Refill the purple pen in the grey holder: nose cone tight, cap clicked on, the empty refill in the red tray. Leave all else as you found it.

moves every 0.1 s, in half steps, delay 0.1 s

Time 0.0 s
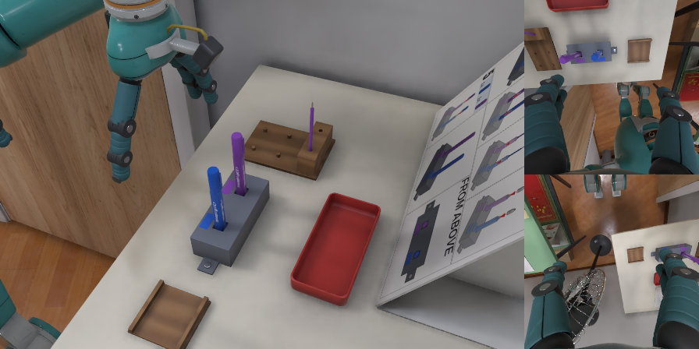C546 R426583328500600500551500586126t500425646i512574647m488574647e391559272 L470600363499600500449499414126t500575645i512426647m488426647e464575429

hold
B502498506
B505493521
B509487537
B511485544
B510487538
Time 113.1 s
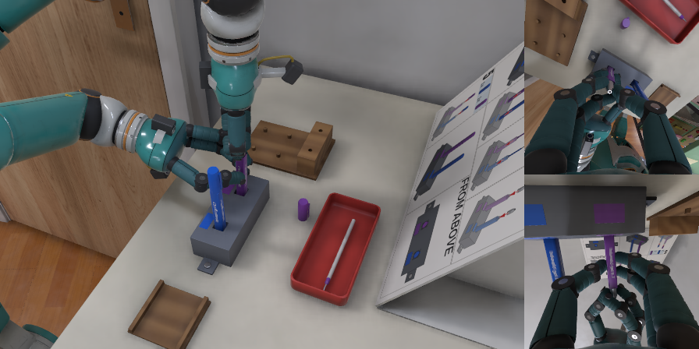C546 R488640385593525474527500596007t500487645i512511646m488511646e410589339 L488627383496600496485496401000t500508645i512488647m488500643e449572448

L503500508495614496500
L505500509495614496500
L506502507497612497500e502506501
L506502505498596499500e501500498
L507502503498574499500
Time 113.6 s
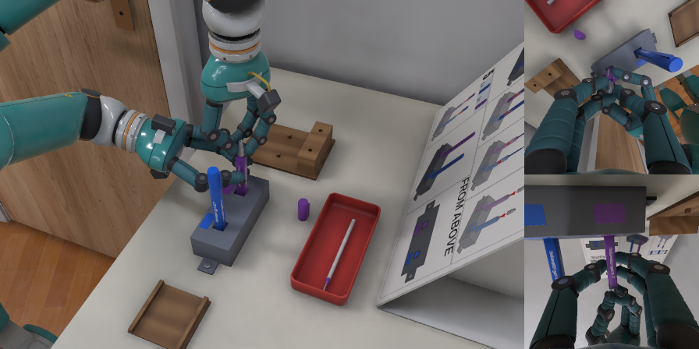C546 R488640385593525474527500596007t500487645i512511646m488511646e410589339 L488627385495600498407495464000t500508645i512488647m488500643e449574449

L505502503498542499500
L504502500498516499500
hold
hold
Lt500489495i500512495m500503499
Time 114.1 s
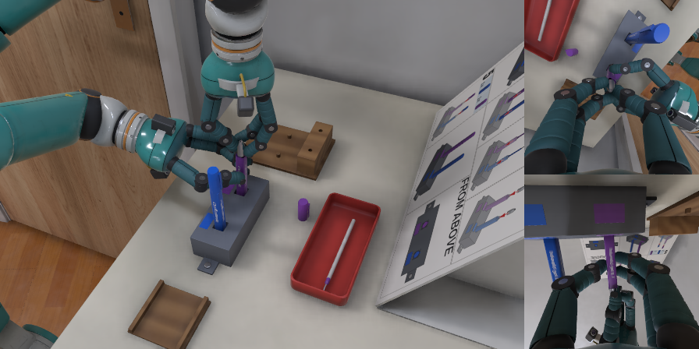C546 R488640385593525474527500596007t500487645i512511646m488511646e410589339 L489627385495600498401495490000t500509645i512488647m488499644e449574449

Lt500496499i500504499m500501500
Lt500501500i500499500m500499500
Lt500502500i500498500m500498500
L503502499t500503500i500497500m500496500
Lt500504499i500496499m500495500
Lt500507500i500495500m500489502
Lt500507500i500498500m500489503
Lt500504500i500499500m500490502
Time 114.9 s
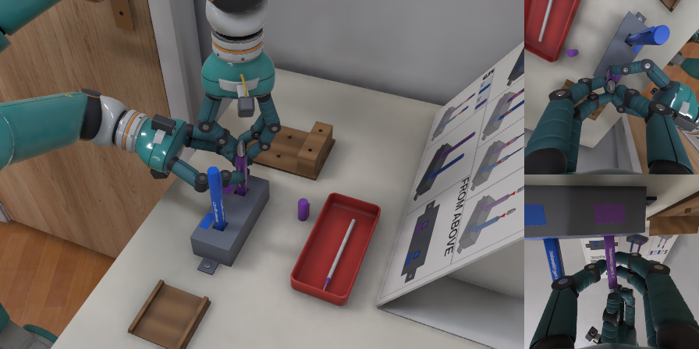C546 R488640385593525474527500596007t500487645i512511646m488511646e410589339 L489628385495600498401495490013t500517645i512482647m488490645e449574449

Lm500494502
Lm500496501
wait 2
Lt500496500i500506500m500505500
Lm500505500
L500500500m500505500
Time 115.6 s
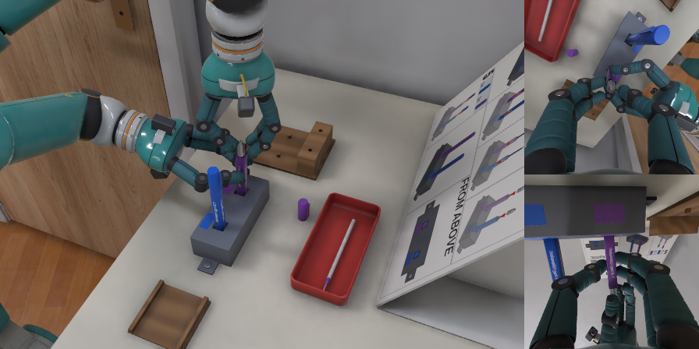C546 R488640385593525474527500596007t500487645i512511646m488511646e410589339 L489628385495600498401495490014t500516645i512485647m488485647e449574449

Lt500496501i500506500m500505500
Lt500496500i500501499m500505500
Lt500496500i500501499m500505500
Lt500495500m500505500
Lt500499500i500502499m500502500
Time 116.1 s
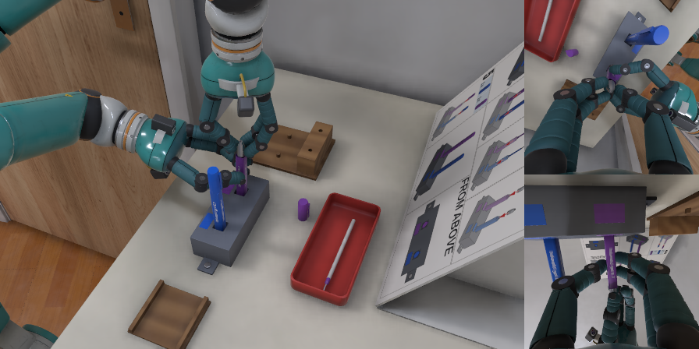C546 R488640385593525474527500596007t500487645i512511646m488511646e410589339 L489627385495600498401495490004t500511645i512487647m488492647e449574449

Lt500492496i500509497m500506497
Lt500484491i500516493m500511493
Lt500478487i500521491m500516491
hold
Li500521491m500510495
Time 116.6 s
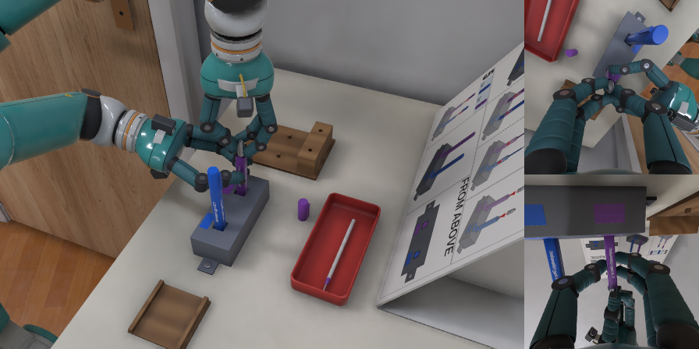C546 R488640385593525474527500596007t500487645i512511646m488511646e410589339 L489628385495600498401495490000t500508644i512488647m488501642e449574449

hold
Li500521490
Lt500480489
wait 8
L503500499500506500500
L504500500500516500500
L504500500500528500500
L504500500498538499500
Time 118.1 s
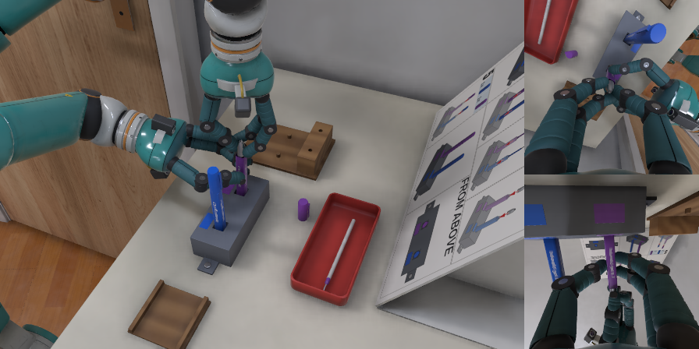C546 R488640385593525474527500596007t500487645i512511646m488511646e410589339 L489628385495600498400495498000t500508644i512488647m488502642e449574448

L504500500498542499500
L504500500498544499500
L504500500500544500500
L504500500500544500500
L504500500498540499500e501498498
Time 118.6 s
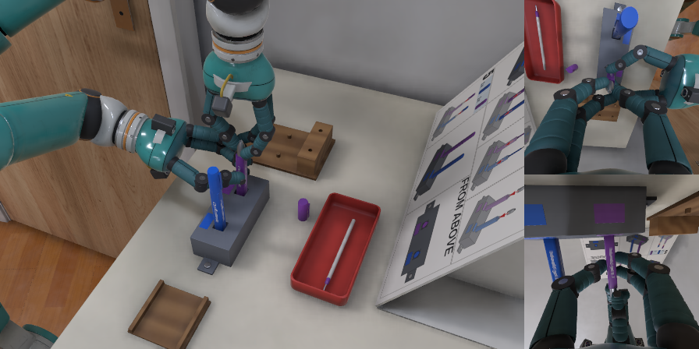C546 R488640385593525474527500596007t500487645i512511646m488511646e410589339 L489628385495600499407496537000t500507644i512488647m488502642e450576448

L504500500498534499500
L504500500500524500500
L506502501500510500500
hold
hold
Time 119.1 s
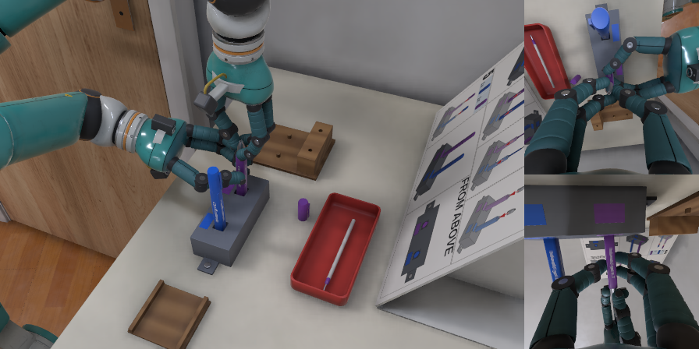C546 R488640385593525474527500596007t500487645i512511646m488511646e410589339 L489628385495600499417497556000t500508644i512490646m488502642e450575448

Lt500485492i500515493m500506496
Lt500495498i500505498m500502499
Lt500501500i500499500m500499500
Lt500502500i500498500m500498500
Lt500502499i500497500m500497500
Lt500503499i500496500m500496500
Lt500512500i500488500m500483503
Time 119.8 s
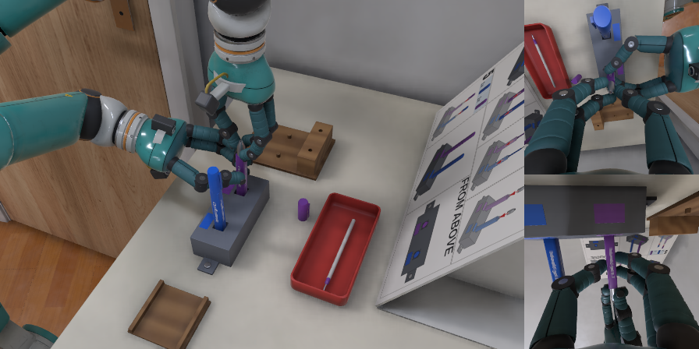C546 R488640385593525474527500596007t500487645i512511646m488511646e410589339 L490628385495600498417497556001t500512645i512487646m488500642e450575448

Lt500513501m500482503
Lt500509501i500494500m500483503
hold
L500498500m500495501
L500484500500498500500
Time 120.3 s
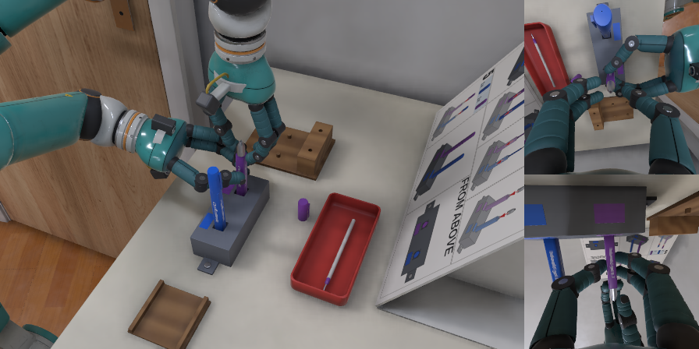C546 R488640385593525474527500596007t500487645i512511646m488511646e410589339 L490627385495600499417497556027t500523645i512478646m488480646e450575448

L504468500500488500500
L515452496501458498500
L527446490500426496500m500499500e502476481
L545462483501404494500e510480469
L563486478503392495500e518486456
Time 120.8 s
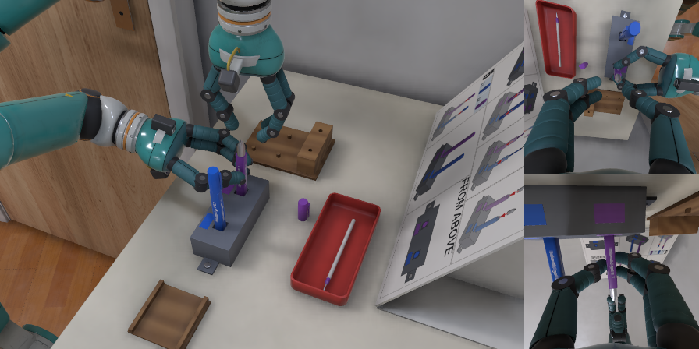C546 R488640385593525474527500596007t500487645i512511646m488511646e410589339 L496616383499600497400500509028t500523645i512478646m488478646e451571443

L566508476503390495500e524492447
L564520477503390493500e521496450
L550544481504390495500
L537566486506394496500
L520590494505420498500
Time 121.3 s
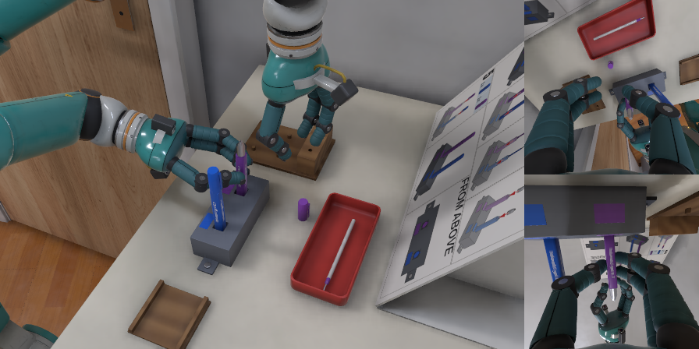C546 R488640385593525474527500596007t500487645i512511646m488511646e410589339 L510625378503600504440505420028t500523645i512478646m488478646e457572430

L508602497503450499500
L502594501501476498500
L502574501
L502542501
hold
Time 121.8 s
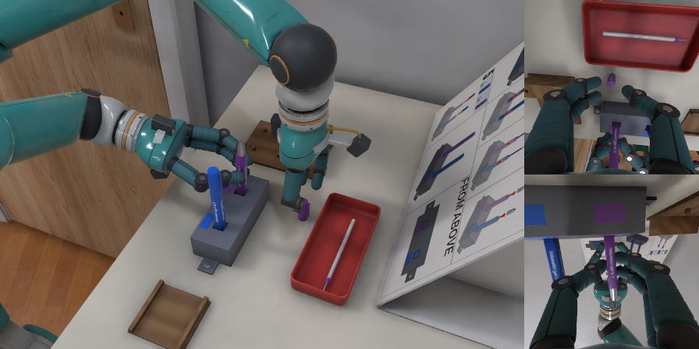C546 R488640385593525474527500596007t500487645i512511646m488511646e410589339 L511646377502600506461507408028t500523645i512478646m488478646e460580430

hold
hold
hold
L502520501e502500496
L502538501
L500538500
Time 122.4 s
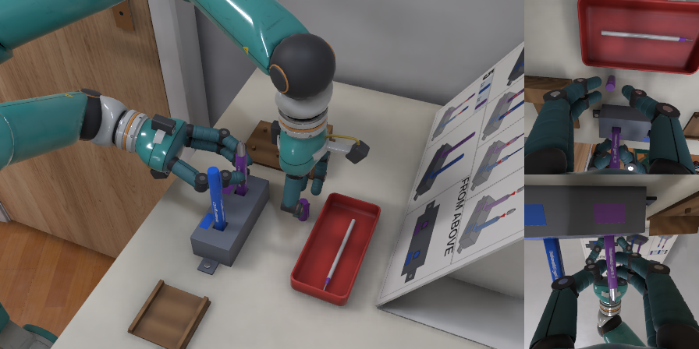C546 R488640385593525474527500596007t500487645i512511646m488511646e410589339 L511650377503600506460507408028t500523645i512478646m488478646e460580430

L502530501
L503516499
hold
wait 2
Lt500495500i500505500m500504500
hold
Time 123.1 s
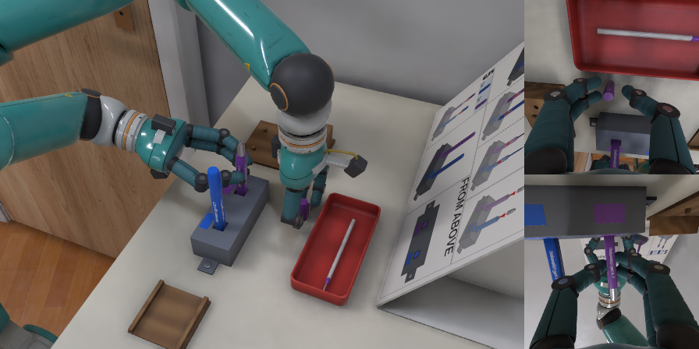C546 R488640385593525474527500596007t500487645i512511646m488511646e410589339 L511654377503600506460506408028t500523645i512478646m488478646e461582430

Lm500504500
Lt500495500i500505500m500504500
Lt500495500i500505500m500504500
Lm500504500
Lt500495500i500505500m500504500
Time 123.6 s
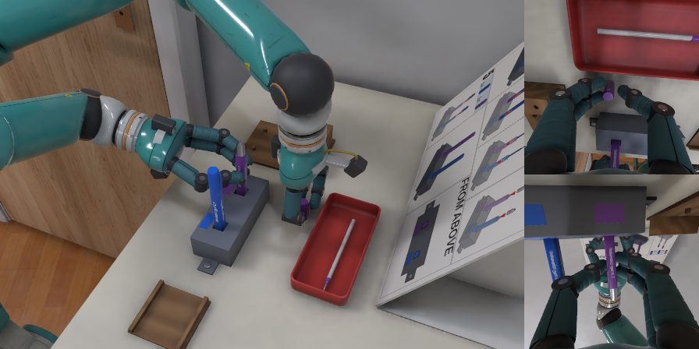C546 R488640385593525474527500596007t500487645i512511646m488511646e410589339 L511654377503600506460506408014t500515645i512485647m488484646e461582430

Lt500495500i500505500m500504500
L500502500i500505500m500504500
Lt500501500i500501500m500505500
Lt500497499i500502499m500502499
L502502501t500492497i500505498m500504498
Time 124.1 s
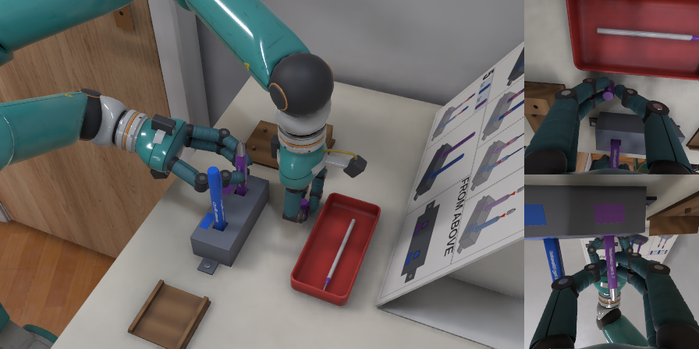C546 R488640385593525474527500596007t500487645i512511646m488511646e410589339 L511654377503600506460506408007t500513646i512489647m488488647e461582430

Lt500487495i500508497m500506497
Lt500491496i500506498m500505498
Lt500491496i500507497m500507497
hold
hold
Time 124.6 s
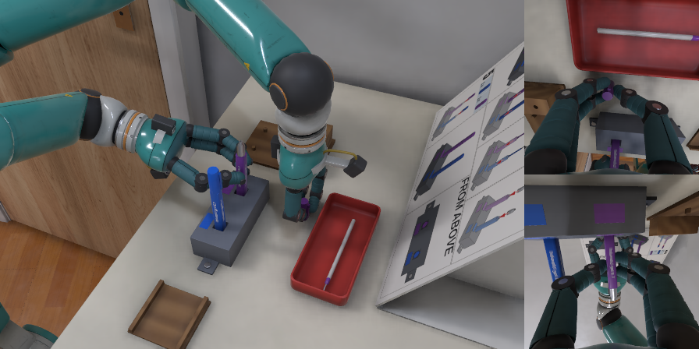C546 R488640385593525474527500596007t500487645i512511646m488511646e410589339 L511654377503600506460506408004t500510645i512490646m488488646e461582430

Lt500492497
L502494501
L500482500
L500466500
L502450501
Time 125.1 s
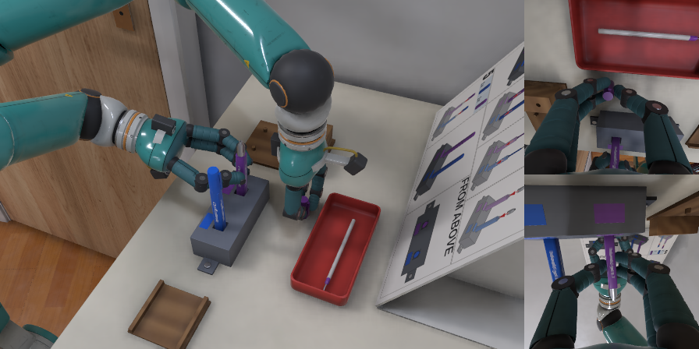C546 R488640385593525474527500596007t500487645i512511646m488511646e410589339 L510651377503600506460507408004t500510645i512490646m488488646e460580430

L502430501
L502414501
L502406501499500502500
L500404500e491462487
L488408501498500504500e485458493
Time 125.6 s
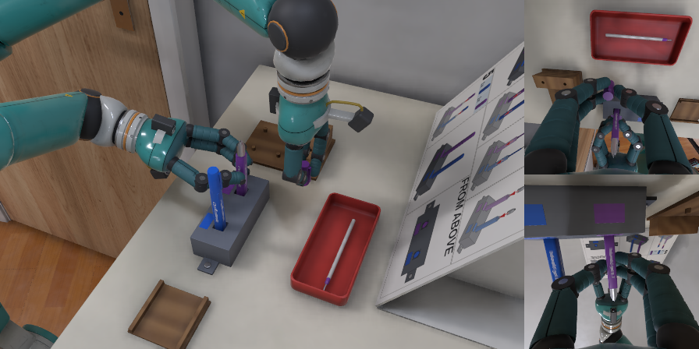C546 R488640385593525474527500596007t500487645i512511646m488511646e410589339 L511632378502600505460506408004t500510645i512490646m488488646e459575430

L470416508e482466511
L448438518498500504500
L425470525
L423496524t500491496
L439508518499500502500t500490495i500508497m500508497
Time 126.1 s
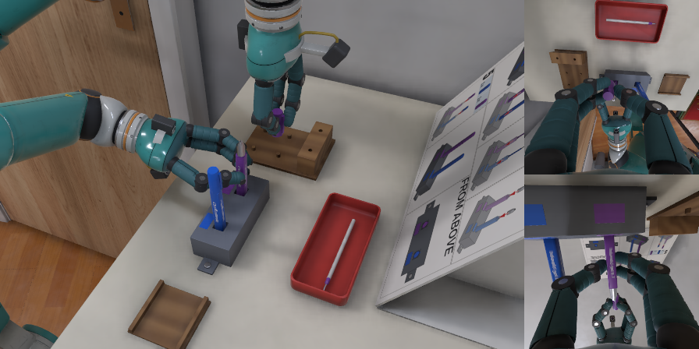C546 R488640385593525474527500596007t500487645i512511646m488511646e410589339 L499613381500600504460504408004t500510645i512490646m488488646e453567436

L462516511t500488495i500509497m500509497
L485522504t500488494
L496520500m500510496
Li500509496
L502502501499500502500t500491496i500508497m500509497
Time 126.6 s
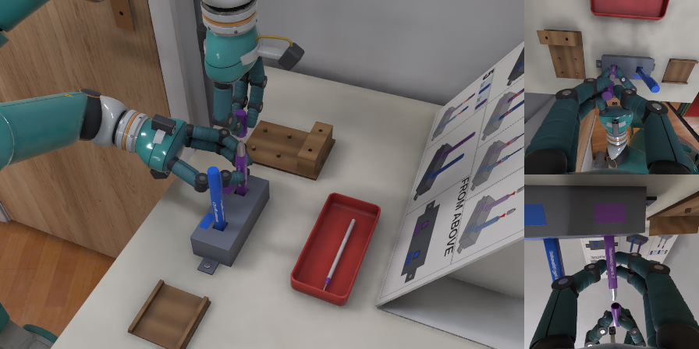C546 R488640385593525474527500596007t500487645i512511646m488511646e410589339 L490616383500600504460503408003t500509645i512490647m488488646e450569444

Lt500493497i500507497m500507497
hold
L501510498t500489495i500509496m500510496
L499524497503500499500t500488494
L499534497i500509496
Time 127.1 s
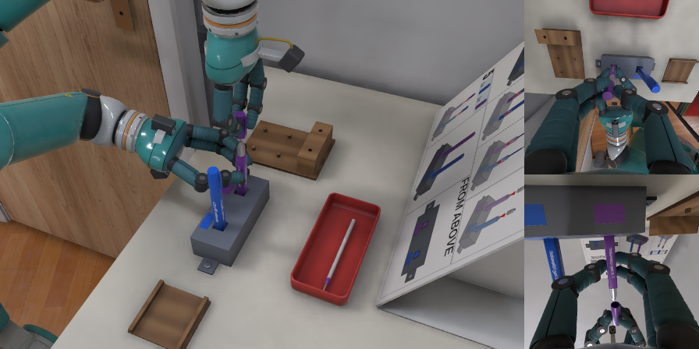C546 R488640385593525474527500596007t500487645i512511646m488511646e410589339 L489618383499600504460503408003t500510645i512491646m488488646e450569444

L501536498
L502532501e499500502
L500526500e499500502
L500520500
L502522501t500487494i500511496m500512496
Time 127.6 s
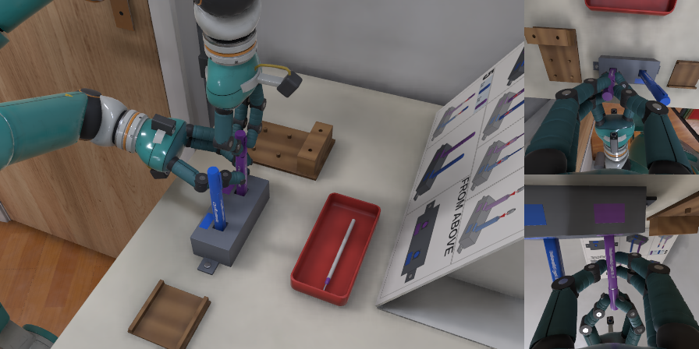C546 R488640385593525474527500596007t500487645i512511646m488511646e410589339 L489625383500600504460504408002t500509644i512491646m488489646e450570445

L502522501t500485493i500512495m500513495
Lt500484492i500514494m500514494
Lt500483492
Lm500513495
hold
L501516503
L501510503
L501506503
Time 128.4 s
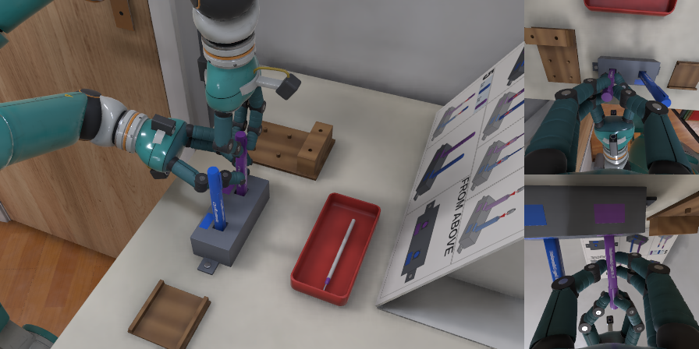C546 R488640385593525474527500596007t500487645i512511646m488511646e410589339 L489626383501600504460504408001t500508644i512491646m488489645e450570445

L501500503
L501500503
L502500501
hold
Lt500485492i500512495m500511495
Lt500488494i500510496m500509496
Rt500508497i500495499m500494498 Lt500494497i500505498m500505498
Rt500500499i500499500m500499500 Lt500499500i500501500m500501500
Rt500498500i500502500m500502500 Lt500501500i500499500m500499500
Rt500498500i500503500m500503500 Lt500502500i500497500m500498500
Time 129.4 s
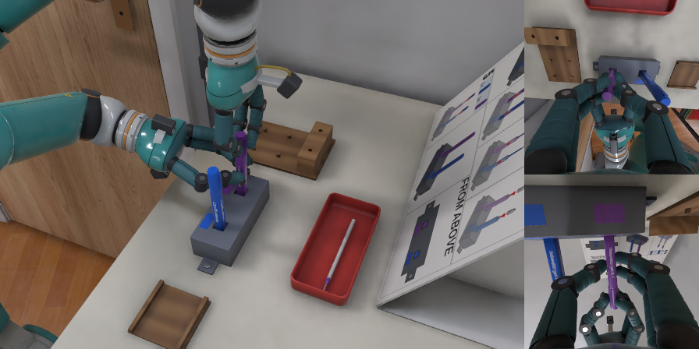C546 R488640385593525474527500596009t500485645i512512647m488512646e410589339 L489625383500600504460504408004t500510645i512490646m488488646e450570444

Rt500497500i500504500m500504500 Lt500503500i500496500m500497500
Rt500492500i500509500m500509500 Lt500509500i500491500m500492500
Rt500488500i500511500m500511500 Lt500515500i500485500m500486500
Rt500492500 Lt500511500i500488500m500490500
Li500493500m500495500
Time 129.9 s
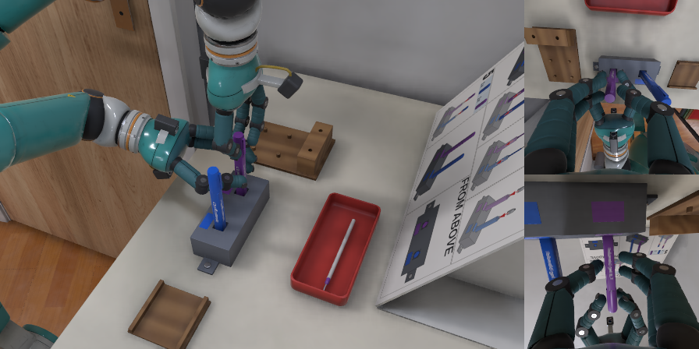C546 R489640385593524474527500596029t500475645i512521646m488521646e410590339 L489625383500600504460504408025t500522645i512480646m488478646e450570444

hold
R492498503 L500492500
R480496506 L500480500
R463490509e493476506 L500460500
R443484513e489468510 L500438500e498490495
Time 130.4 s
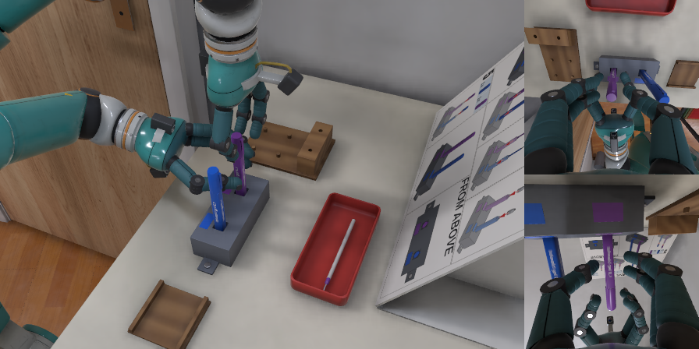C546 R486639386593525474527500596034t500474645i512525647m488525646e409587339 L489622383500600504460504408032t500525645i512476646m488476646e450569444

R434484518 L498430499e494476489
R437486517500500500500 L497434501e495476487
R455488512 L500448500e496482489
R480494506
hold
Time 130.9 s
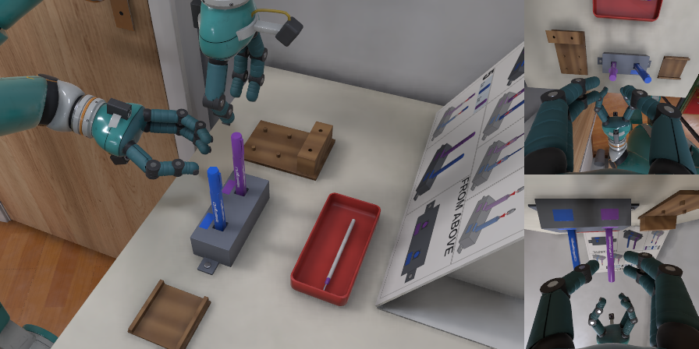C546 R471635390594524474526500596034t500474645i512525647m488525646e407582341 L489606383500600504460504408032t500525645i512476646m488476646e449565442

L500500500
hold
hold
hold
hold
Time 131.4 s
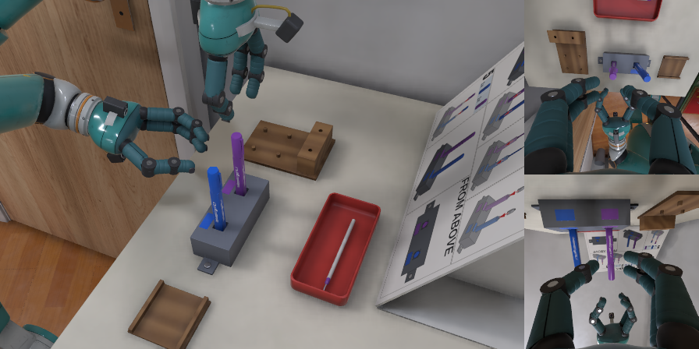C546 R471635390594524474527500596034t500474645i512525647m488525646e407582341 L489606383500600504460504408032t500525645i512476646m488476646e449565442

hold
hold
hold
hold
hold
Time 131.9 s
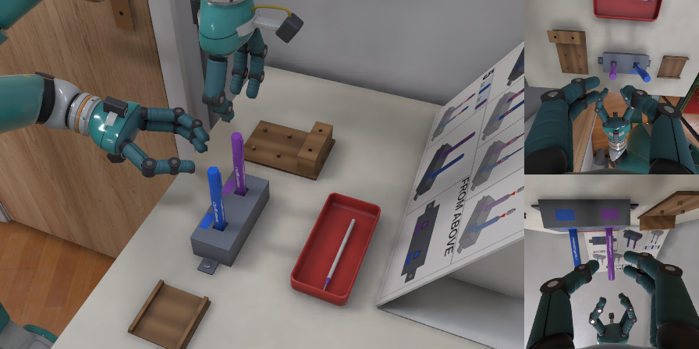C546 R471635390593524474527500596034t500474645i512525647m488525646e407582341 L489606383500600504460504408032t500525645i512476646m488476646e449565442

done
